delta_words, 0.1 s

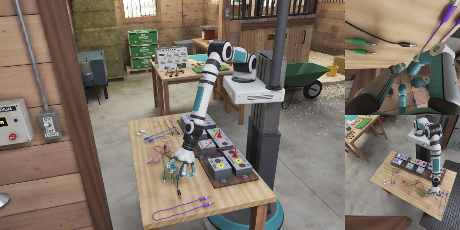R -18 812 1024, -37 88 -31, -40 -45 -80, 20, tips 0 0 147, 26 -9 109, 16 22 108, -16 22 108, -26 -9 108. Base. Camera 891, -2 42 91, 100 5 0

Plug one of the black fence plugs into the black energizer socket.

R left 1 down 3 away 1 tipnear 2 ccw 8 tipright 1 open 1i500500500m500500500r500500500l501500500 B500500500
